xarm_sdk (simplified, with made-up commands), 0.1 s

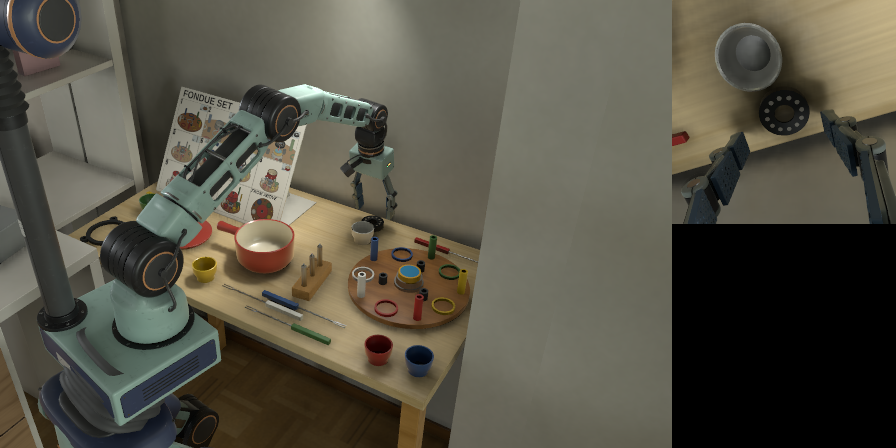R 727 56 61, 17 3 -99, -17 98 0, 81. Base. Camera -423 -888 997, 61 57 -56, 69 -72 1
arm.set_servo_cartesian([727.1, 56.0, 61.1, -179.9, 9.9, -170.0])
arm.set_gripper_position(496)
base.move(0.0, 0.0, 0.0)

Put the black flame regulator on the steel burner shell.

arm.set_servo_cartesian([726.1, 60.1, 53.1, -180.0, 10.2, -169.9])
base.move(0.0, -0.1, 0.0)
